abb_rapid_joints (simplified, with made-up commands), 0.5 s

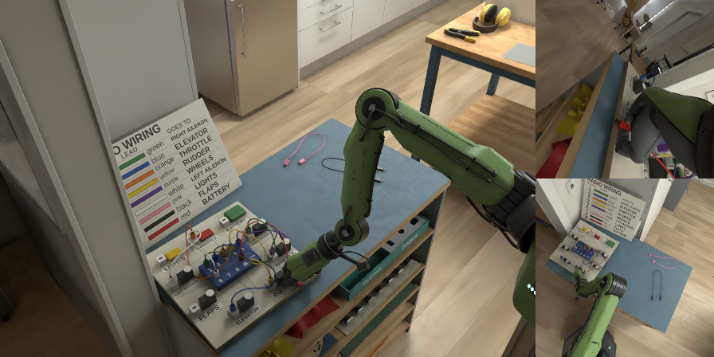R joints -51 118 123 -46 99, 453 -394 895, 13 -35 -93, 99 15 8, 4, tips 17 32 106, 18 59 108, 7 44 74, -10 40 66. Torso joints 687. Base. Camera 764 335 1941, -24 -71 -66, -93 36 -4
MoveAbsJ [-50.9,118.5,122.8,-45.6,99.4], v10, fine, tool0;
g_MoveTo 3.6;
Set_thumb [17.5,32.5,106.4];
Set_index [18.3,58.5,107.8];
Set_middle [6.5,43.7,73.7];
Set_ring [-9.7,40.5,65.6];
Set_torso [686.9];
Set_base [0.0,0.0,0.0];

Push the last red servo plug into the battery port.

MoveAbsJ [-46.4,113.2,126.0,-49.1,93.0], v50, fine, tool0;
g_MoveTo 0.0;
Set_thumb [18.2,35.7,105.6];
Set_index [18.7,54.9,107.3];
Set_middle [6.6,43.7,68.4];
Set_ring [-9.7,40.6,60.6];
